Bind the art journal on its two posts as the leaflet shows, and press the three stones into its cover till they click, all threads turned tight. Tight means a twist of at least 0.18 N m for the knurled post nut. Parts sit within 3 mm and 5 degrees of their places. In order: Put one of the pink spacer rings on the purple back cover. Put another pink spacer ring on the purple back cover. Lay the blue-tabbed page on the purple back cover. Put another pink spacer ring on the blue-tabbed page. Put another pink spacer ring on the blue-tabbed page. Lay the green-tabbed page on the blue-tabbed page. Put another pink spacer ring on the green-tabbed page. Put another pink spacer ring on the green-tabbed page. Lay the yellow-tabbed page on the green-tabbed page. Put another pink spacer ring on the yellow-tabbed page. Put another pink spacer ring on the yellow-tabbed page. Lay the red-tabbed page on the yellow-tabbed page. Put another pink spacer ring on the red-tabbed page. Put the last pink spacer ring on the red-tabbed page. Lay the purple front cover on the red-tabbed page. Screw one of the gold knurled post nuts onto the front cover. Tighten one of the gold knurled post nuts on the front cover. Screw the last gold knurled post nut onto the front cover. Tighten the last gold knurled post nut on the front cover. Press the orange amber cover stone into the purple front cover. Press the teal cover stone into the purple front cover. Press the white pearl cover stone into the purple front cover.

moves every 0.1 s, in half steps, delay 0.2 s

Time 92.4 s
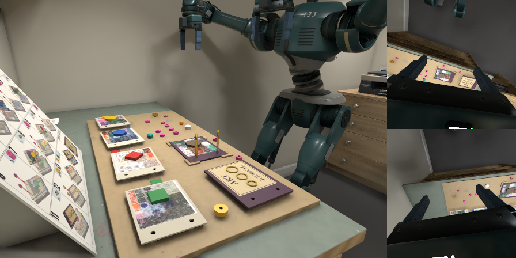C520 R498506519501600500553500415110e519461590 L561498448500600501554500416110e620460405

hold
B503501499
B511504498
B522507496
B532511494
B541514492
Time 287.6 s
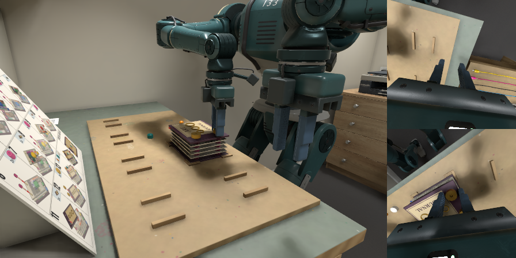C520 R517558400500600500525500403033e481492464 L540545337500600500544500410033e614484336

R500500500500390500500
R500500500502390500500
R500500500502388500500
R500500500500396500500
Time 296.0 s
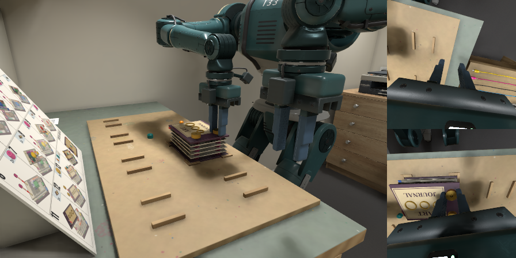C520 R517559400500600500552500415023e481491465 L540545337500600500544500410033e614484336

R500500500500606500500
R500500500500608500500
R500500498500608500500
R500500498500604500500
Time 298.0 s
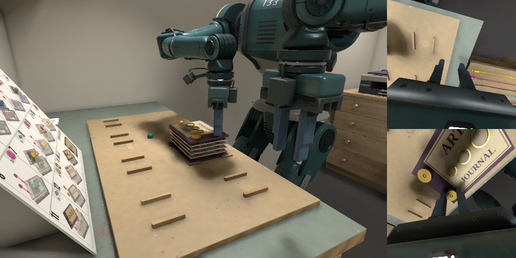C520 R517559400500600500523500597024e482501466 L540545337500600500544500410033e614484336

hold
R498500500500542502500e502512502
R498500500500574502500
R498500500500554500500
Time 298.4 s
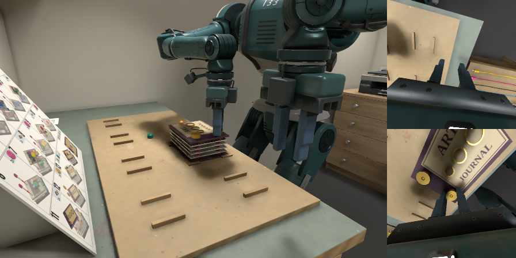C520 R517559400500600500530500595024e482501466 L540545337500600500544500410033e614484336

hold
R500500498500506500500
hold
hold
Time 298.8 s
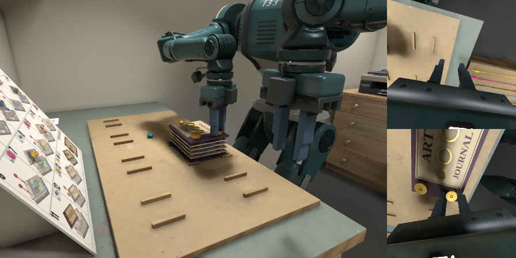C520 R517559400500600500558500581025e482503466 L540545337500600500544500410033e614484336

R500500498498500500510
hold
hold
hold
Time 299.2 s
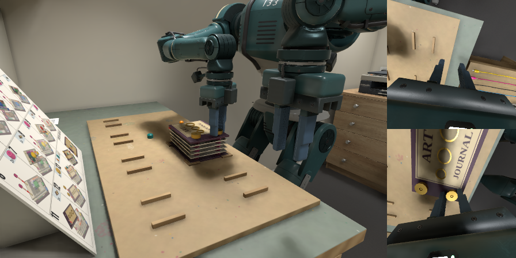C520 R517559400500600500559500581032e482503466 L540545337500600500544500410033e614484336

R502496500
R500480502
R498464500500496500500
R487462494500482500500
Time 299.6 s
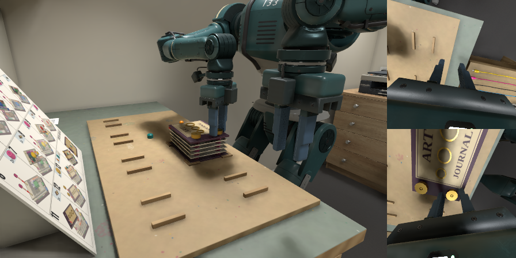C520 R517558400500600500559500581035e482503466 L540545337500600500544500410033e614484336

R474468486502462500500
R456482480502440500500
R447494476500426500500
R449506477500426500500
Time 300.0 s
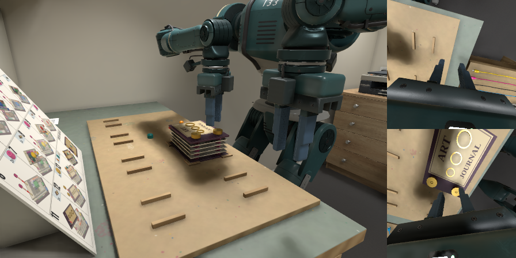C520 R513551398500600500541500591035e481499466 L540545337500600500544500410033e614484336

R458516480500438500500
R475526488500462500500
R490532497
R498530498
